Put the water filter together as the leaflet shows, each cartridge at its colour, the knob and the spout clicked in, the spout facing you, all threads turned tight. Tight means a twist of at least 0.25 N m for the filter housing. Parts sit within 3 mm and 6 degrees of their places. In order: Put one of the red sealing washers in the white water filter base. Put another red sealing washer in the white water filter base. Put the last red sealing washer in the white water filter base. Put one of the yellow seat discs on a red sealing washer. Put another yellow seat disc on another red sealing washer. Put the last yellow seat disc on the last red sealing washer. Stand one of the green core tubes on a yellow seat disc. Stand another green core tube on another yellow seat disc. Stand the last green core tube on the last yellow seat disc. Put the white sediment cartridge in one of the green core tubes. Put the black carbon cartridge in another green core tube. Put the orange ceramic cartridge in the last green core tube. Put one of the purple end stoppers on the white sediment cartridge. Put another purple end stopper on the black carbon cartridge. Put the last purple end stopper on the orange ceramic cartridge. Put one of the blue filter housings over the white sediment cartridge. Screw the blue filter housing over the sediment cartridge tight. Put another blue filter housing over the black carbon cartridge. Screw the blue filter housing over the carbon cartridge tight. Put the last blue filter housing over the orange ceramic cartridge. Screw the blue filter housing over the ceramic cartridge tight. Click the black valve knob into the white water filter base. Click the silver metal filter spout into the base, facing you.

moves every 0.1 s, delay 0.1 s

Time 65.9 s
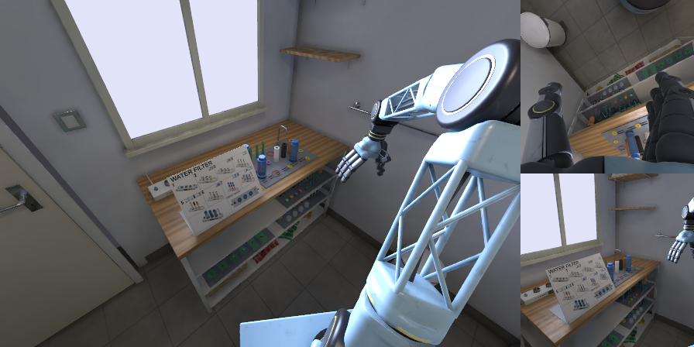C541 R610643415500600500400500491152t500408676i530590678m500590678r470590678e580526314

hold
B503500500
B510500499
B520500498
B531500496
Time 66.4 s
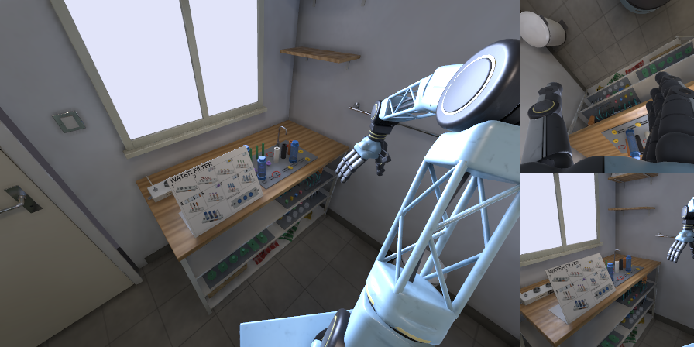C540 R610642415500600500400500491152t500408676i530590678m500590678r470590678e580526314

B541500495
B549500494
B556500494
B563500493
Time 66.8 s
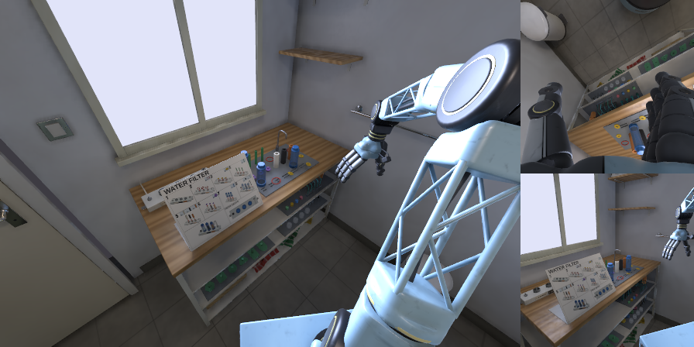C540 R610642415500600500400500491152t500408676i530590678m500590678r470590678e580526314

B568499492
B572499491
B573499492
B573500494
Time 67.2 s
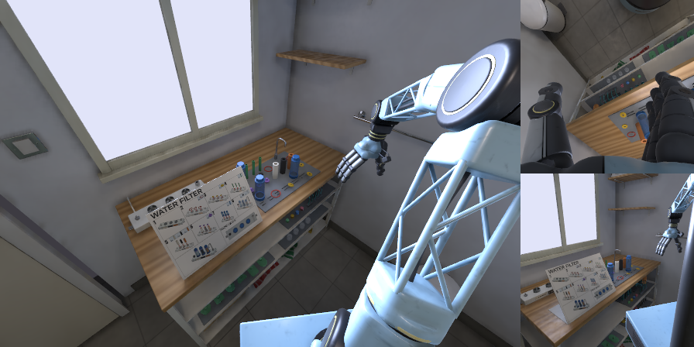C540 R610643415500600500400500491152t500408676i530590678m500590678r470590678e580526311

B572500493
B569500492
B564499492
B558499493
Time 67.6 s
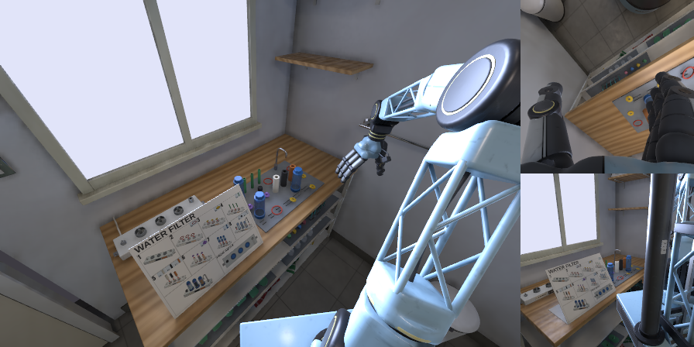C541 R610643415500600500400500491152t500408676i530590678m500590678r470590678e580526314

B551500495
B543500497
B533500497
B523500497
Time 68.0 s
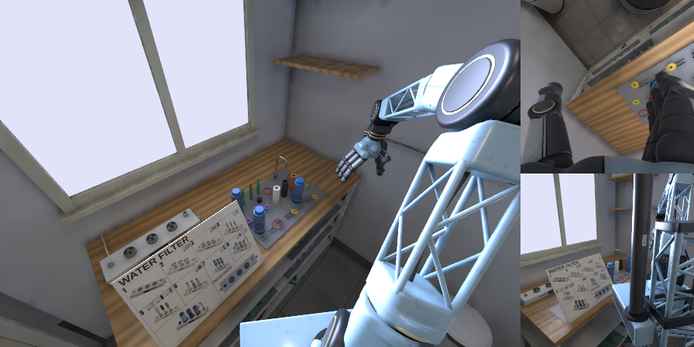C541 R610643415500600500400500491152t500408676i530590678m500590678r470590678e580526312

B512500499
hold
hold
hold
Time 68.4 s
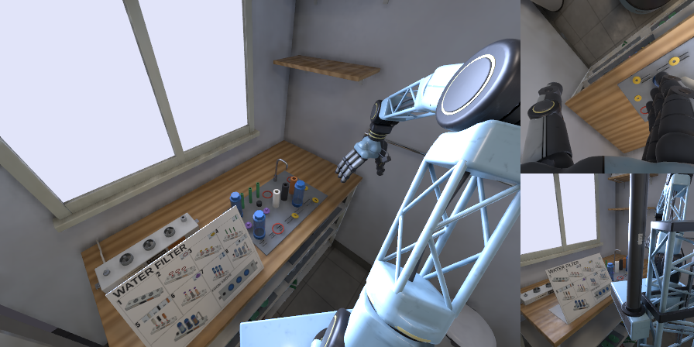C541 R610643415500600500400500491152t500408676i530590678m500590678r470590678e580526314

hold
hold
hold
R495500501500503500500t500502500i500498500m500498500r500498500
R488500503500506500500t500505500i500495500m500495500r500495500
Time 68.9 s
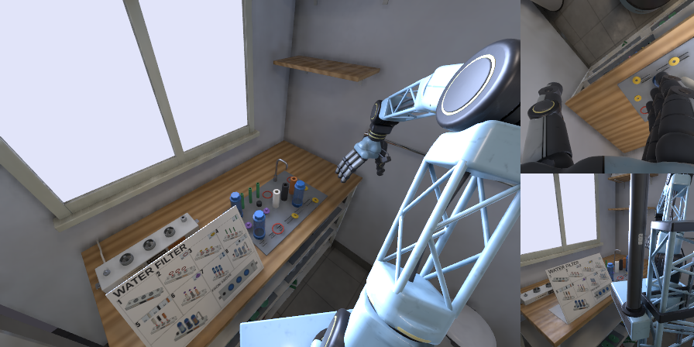C541 R610643415500600500400500491152t500408676i530590678m500590678r470590678e580526314

R479500505500510500500t500508500i500492500m500492500r500492500
R473500507500513500500t500510500i500490500m500490500r500490500
R466500509500516500500t500510499i500490499m500490499r500490499
R460499510500519500500t500509499i500489499m500489499r500489499
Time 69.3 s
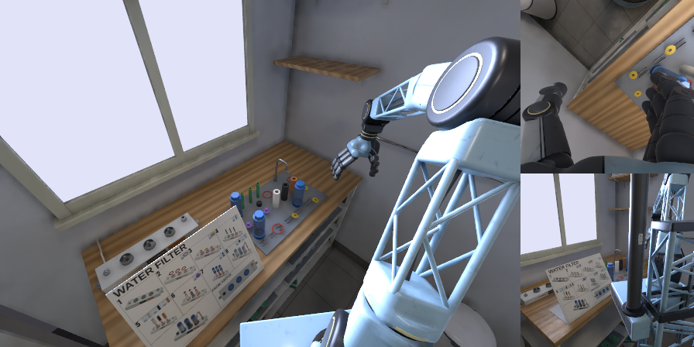C541 R602643417500600500400500507139t500417677i530580679m500580679r470580679e577525315

R455499511500522500500t500507500i500490500m500490500r500489500
R451499512500524500500t500506500i500489500m500489500r500489500
R449500513500525501500t500506500i500489500m500489500r500489500
R449500513500526501500t500507500i500488500m500488500r500489500
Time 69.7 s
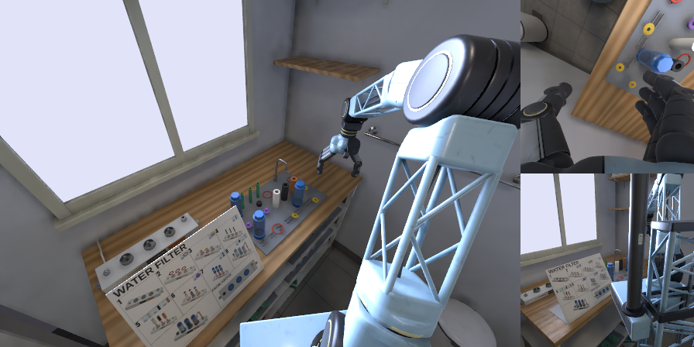C541 R583643422500600500407500538118t500426676i530567678m500567678r470566678e569524318

R449501513500525500500t500508499i500489500m500489500r500489500
R449502513500525500500t500509499i500488500m500488500r500489500
R450504512501525500500t500509500i500488500m500488500r500488500
R451505512501525501500t500510500i500488500m500488500r500488500
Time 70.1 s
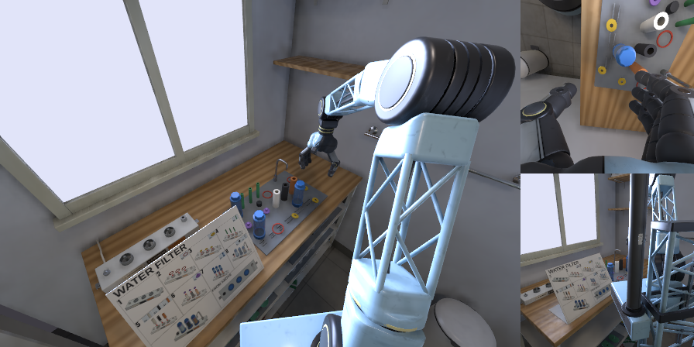C541 R560643428500600500430500572092t500436676i530551678m500551678r470552678e557525324

R451508512501524501500t500511500i500488500m500488500r500488500
R451511512500524501500t500511500i500489500m500489500r500489500
R453517512500524500500t500510500i500495500m500495500r500495500
R454520511500523500500t500510500i500496500m500496500r500496500
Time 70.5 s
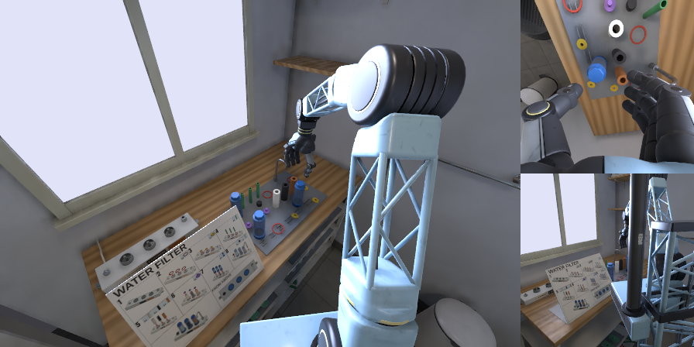C541 R540648434500600501459499591069t500447676i530539678m500539678r470539678e548528330

R456525510501522500500t500511500
R458527510501521500500t500507500i500499500m500499500r500499500
R461530509501519500500t500509499i500494499m500494499r500493499
R462532510501518500500t500501500i500499500m500499500r500499500
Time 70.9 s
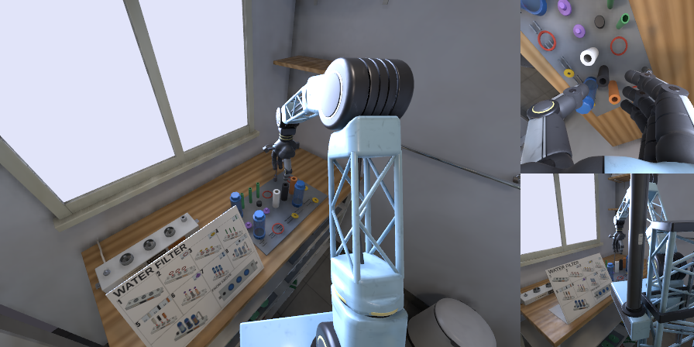C541 R523659438500600501487499599057t500456676i530537678m500537678r470537678e538534338

R466534508501517500500t500503500
R470535507501515501500t500507499i500498500m500498500r500498500
R478535505501511501500t500503500i500501500m500501500r500501500
R485535504500507500500r500501500
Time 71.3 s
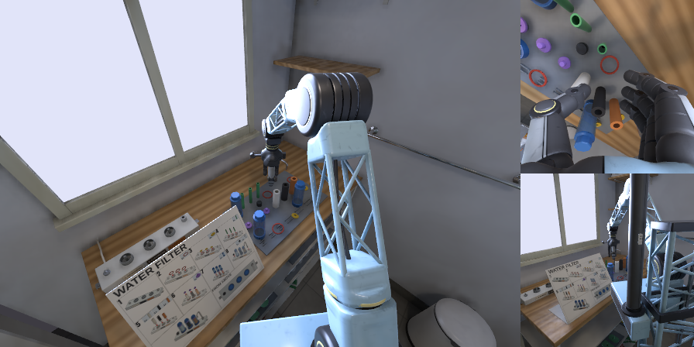C541 R511673441500600501509499600050t500461675i530535678m500535678r470535678e530541345

R491534502500504500500i500502500m500502500
R495531501500503500500
R498526500
R499522500
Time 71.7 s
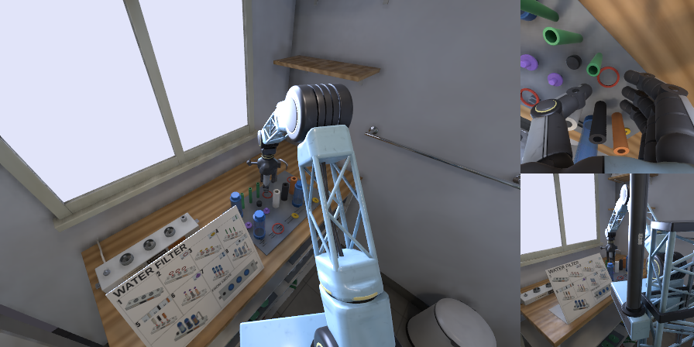C541 R508684442501600501514499599052t500461676i530537678m500537678r470536678e527546350

R500517500
R501512500
hold
R500501500
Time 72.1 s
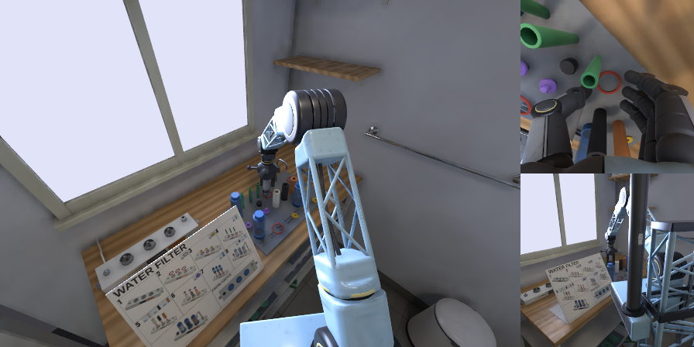C541 R508691442500600501514499599053t500461676i530537678m500537678r470537678e526550353

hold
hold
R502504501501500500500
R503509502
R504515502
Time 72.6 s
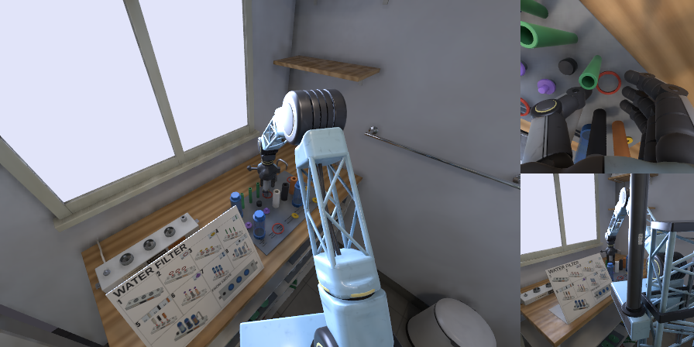C541 R509693442500600502513498599053t500461676i530537678m500537678r470537678e526550354

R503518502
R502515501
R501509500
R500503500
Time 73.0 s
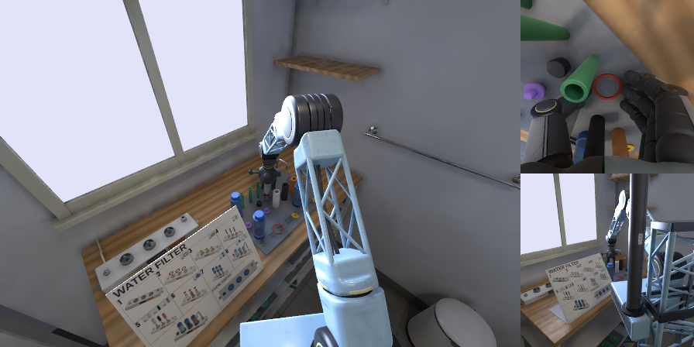C541 R510698443500600502513498599053t500461676i530537678m500537678r470537678e526553356

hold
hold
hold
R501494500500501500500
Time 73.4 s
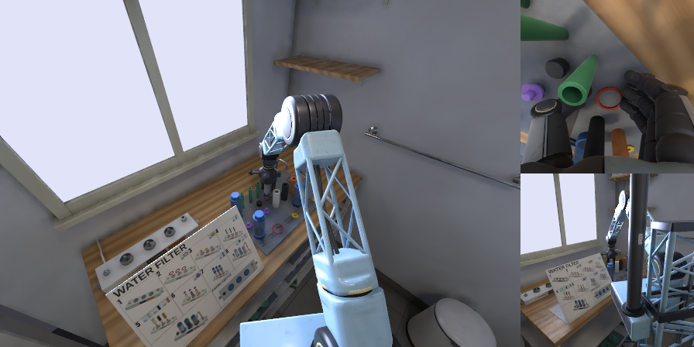C541 R510699443500600502513498599053t500461676i530537678m500537678r470537678e526554357

R503488500500503500500
R506481501500507500500
R510478502500511500500
R513480503500514500500
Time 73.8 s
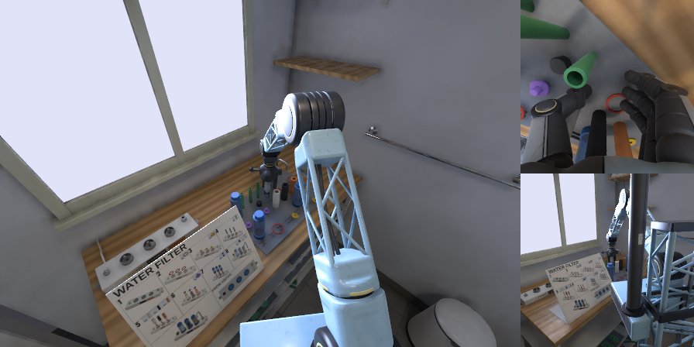C541 R511693443501600502520498598053t500461676i530537678m500537678r470537678e526551355

R514486502500514500500
R510494502500511500500
R507501501500507500500
hold
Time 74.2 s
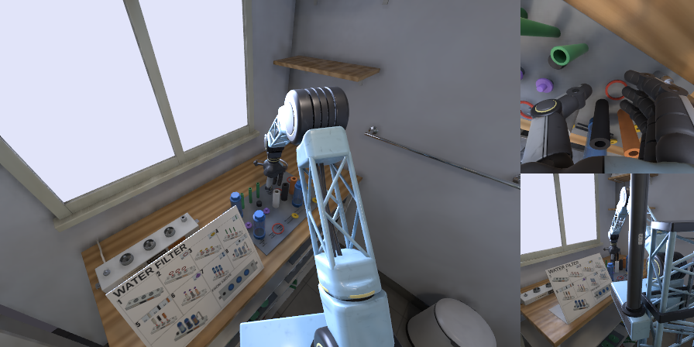C541 R516689444501600502537498593053t500461676i530537678m500537678r470537678e527549352

hold
hold
R500495500t500498500i500502500m500502500r500502500
R500489500t500497500i500503500m500503500r500503500
R500478500r500503500
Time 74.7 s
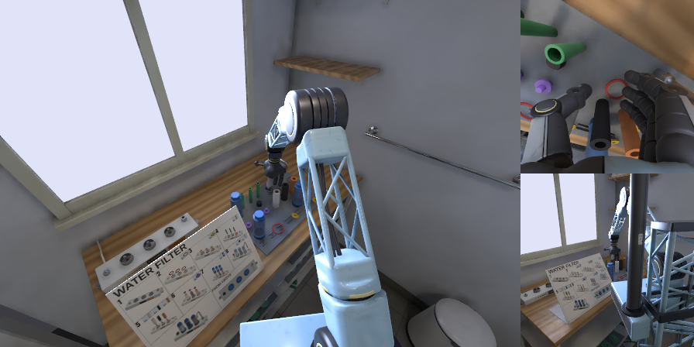C541 R517689444501600502538498592053t500461676i530537678m500537678r470537678e527549352

R500470500500499500500
R500463501500495500500
R501462500499489500500
R503465501499479500500
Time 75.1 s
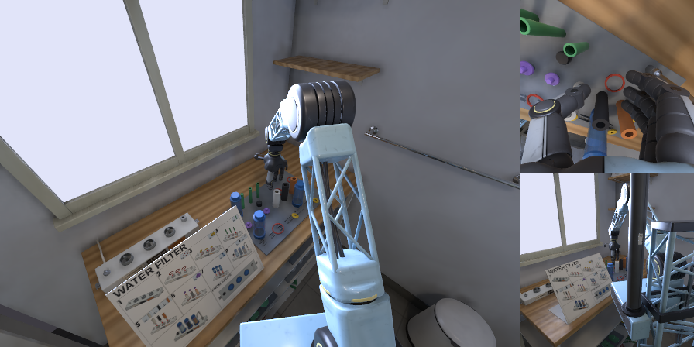C541 R517676444501600502534497594058t500458676i530539678m500539678r470539678e529542346

R504471502499469500500
R504478502499461500500
R505484502499455500500
R505490502499453500500
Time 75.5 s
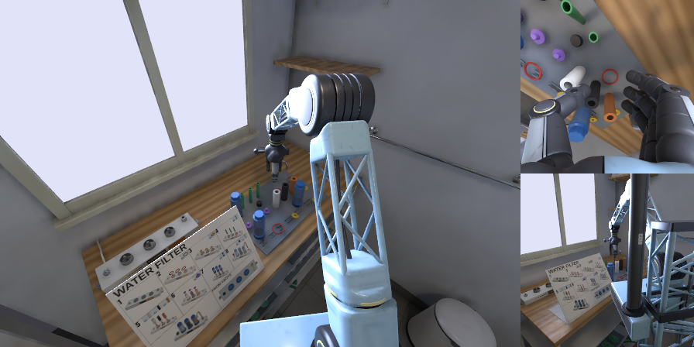C541 R518665445500600501489499599058t500458676i530539678m500539678r470539678e536540344

R506493502499452500500
R505498502499452500500
R505503503499452499500
R505511502499451499500
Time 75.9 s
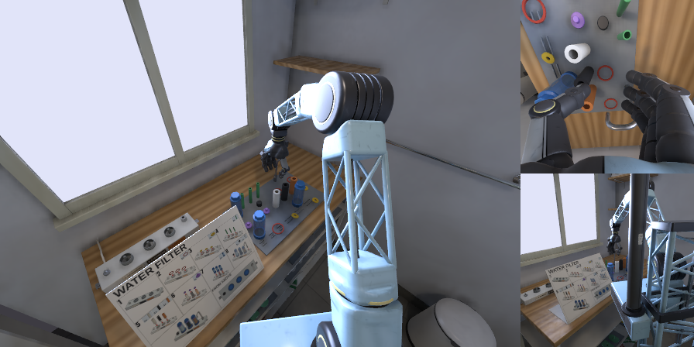C541 R520662446500600500428500570058t500458676i530539678m500539678r470539678e544541346

R505519502500450499500
R506529502500450500500e524516515
R506539502500451500500
R505543502500456500500
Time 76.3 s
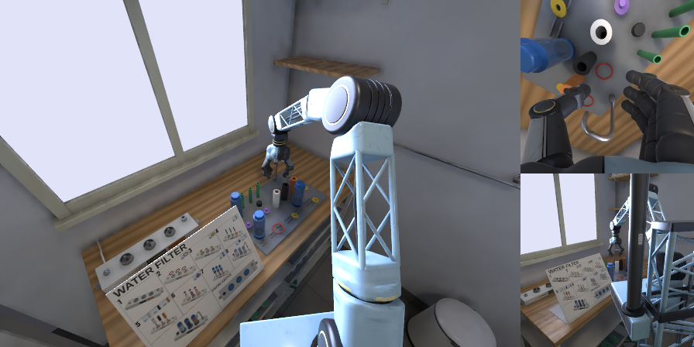C540 R522669446501600500401501515058t500458676i530539678m500539678r470540678e550545350

R503542501500463499500
R502533501501475499500
R501524501501485500500
R501512500500493500500
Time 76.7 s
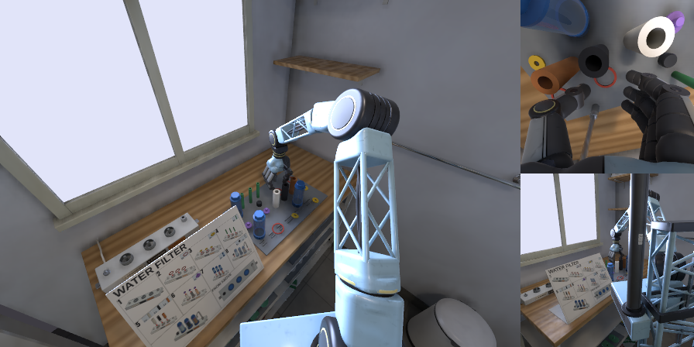C541 R523686447502600501407502463058t500458676i530539678m500539678r470540678e557553357

hold
hold
hold
hold
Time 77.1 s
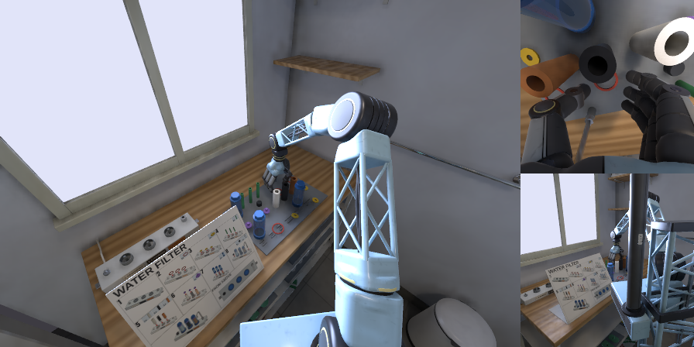C541 R524689447502600501409502458058t500458676i530539678m500539678r470540678e557555358

hold
R500506500
R500512501
R500520501
R500523500
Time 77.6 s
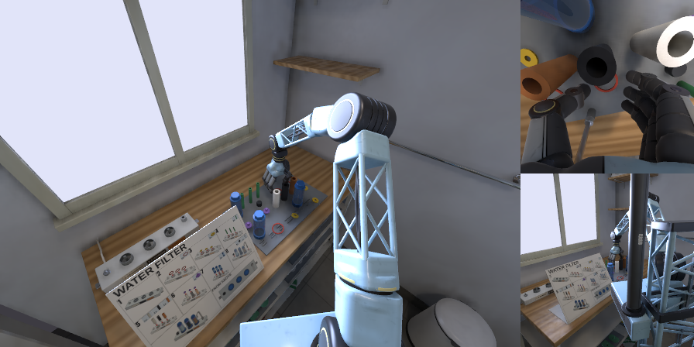C541 R524691447502600501409502458058t500458676i530539678m500539678r470540678e557556359

R500519499
R500511500
R500504500
hold
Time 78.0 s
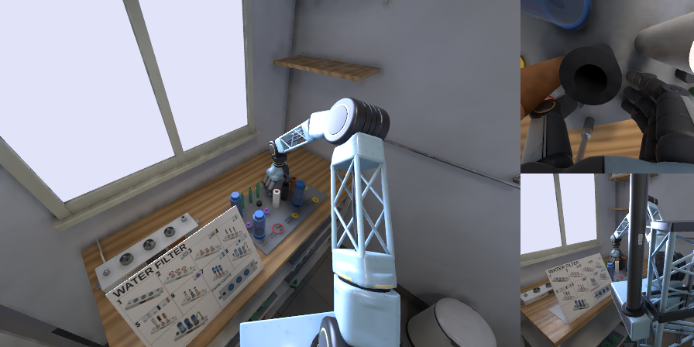C541 R524698447502600501409502458058t500458676i530539678m500539678r470540678e557560362

hold
Rt500501500i500499500m500499500r500499500
Rt500505500i500495500m500495500r500495500
Rt500508500i500492500m500492500r500492500
Rt500511500i500489500m500489500r500489500
Rt500512500i500488500m500488500r500488500
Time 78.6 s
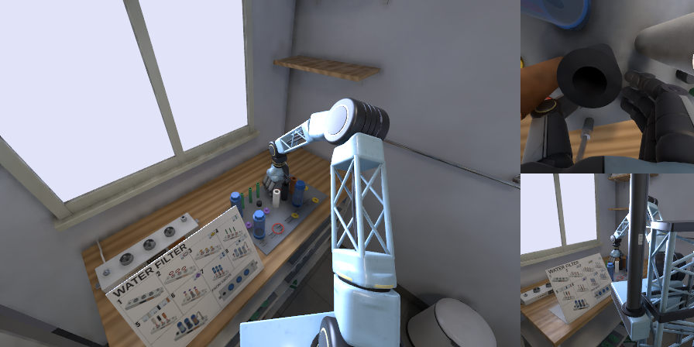C541 R524699447502600501409502458051t500461676i530536678m500536678r470536678e557560362

Rt500512500i500489500m500489500r500489500
Rt500502500i500499500m500499500r500499500
Rt500505498i500498499m500497499r500498499
R500501500t500506498m500497499
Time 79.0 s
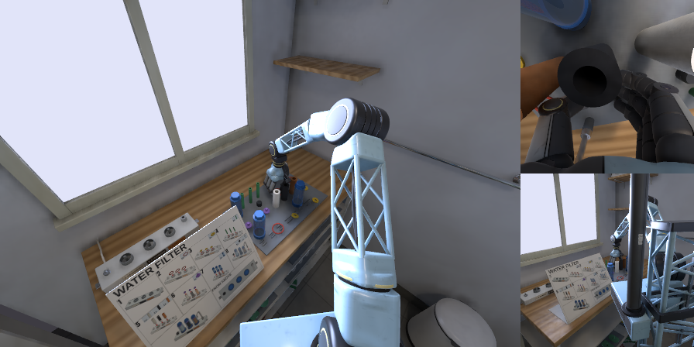C541 R524698447502600501409502458032t500471676i530525678m500527678r470526678e557560362

R500498500t500507498i500498499m500496499
R500495500t500507498i500498500r500498500
R500486500t500507498i500498500m500495499
R500477500t500507498r500498500
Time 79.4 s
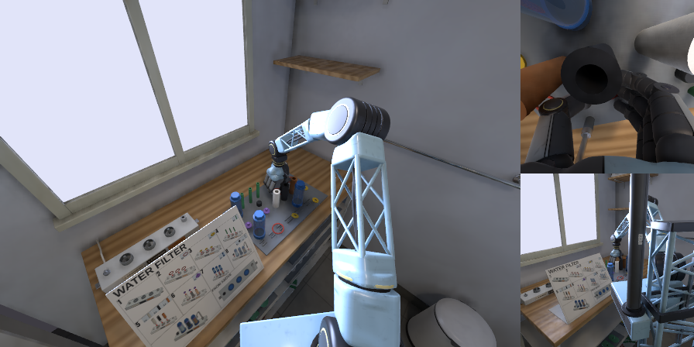C541 R524696447502600500409502458031t500474675i530523677m500528678r470524677e557559361

R500475500
R500480500
R500490500m500493498
hold
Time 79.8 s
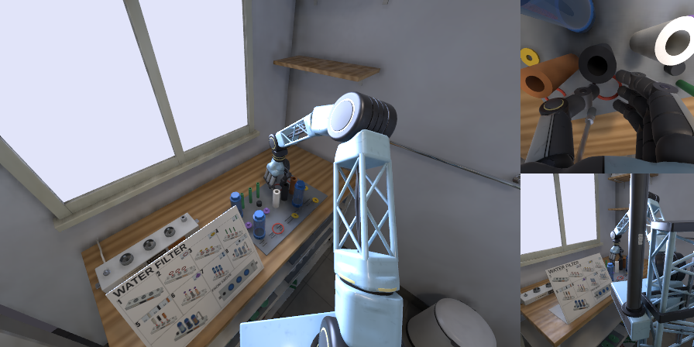C541 R524689447502600501409502458031t500474675i530522677m500529679r470523677e557555358

hold
hold
R496494497
R491487494500499501500
R482476488
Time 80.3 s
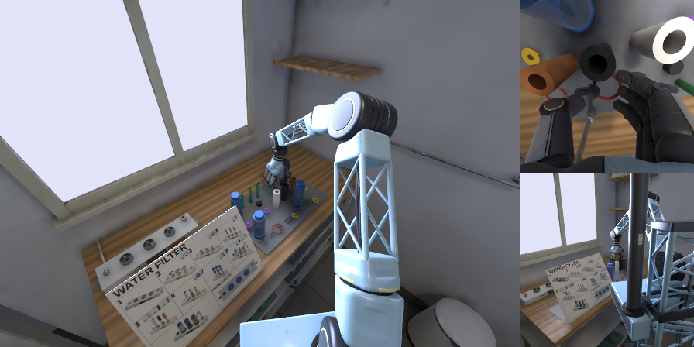C541 R522687447502600501409502458031t500474675i530522677m500529679r470523677e557553357

R475468483500498500500
R465459478500497500500
R459456473
R456457471499497501500
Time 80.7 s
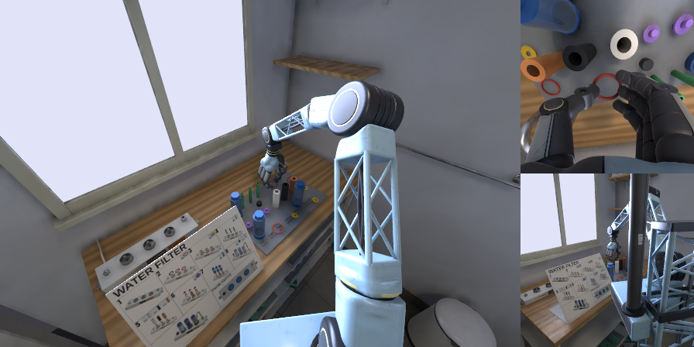C541 R513675441501600501411502455031t500474675i530522677m500529679r470523677e554546351

R453461469499496501500
R451467468499496501500
R448473466499496500500
R445481464499496500500
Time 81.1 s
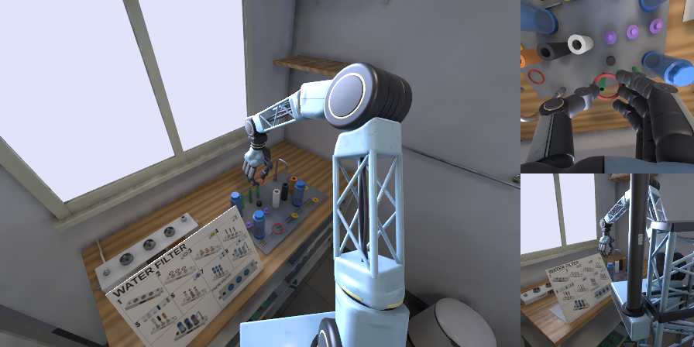C541 R494659429500600501413501451031t500474675i530522677m500529679r470523677e546536341

R444487463499496501500
R443493463499496501500
R443496463499496501500
R442499462499496501500
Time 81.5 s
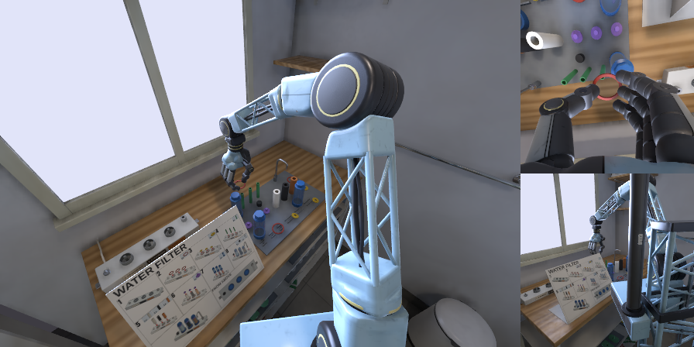C541 R472654414500600500416500446031t500474675i530522677m500529679r470523677e537532335

R442500462499496501500
R443500462499496501500
R442500463499496501500
R442500462499495501500
